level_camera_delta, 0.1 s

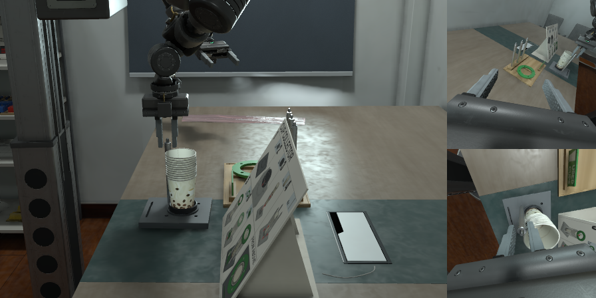R -146 439 1323, 0 100 0, 100 0 1, 24. L -4 341 1882, 43 31 -85, -89 -2 -46, 88. Base. Camera 625, 0 33 94, 100 1 0

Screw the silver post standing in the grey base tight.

R500499500500440500500 L500500500 B500500500
